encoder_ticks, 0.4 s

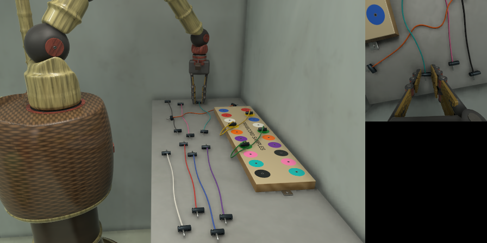R joints -19 37 22 79 -2 42 -43, 645 208 27, -2 -3 -100, -90 44 0, 29. Torso joints 204. Base. Camera 55 -1056 475, 35 86 -37, 93 -37 0
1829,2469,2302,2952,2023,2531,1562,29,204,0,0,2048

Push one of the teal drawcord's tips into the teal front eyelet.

1807,2497,2283,2918,1964,2606,1624,27,204,0,0,2048
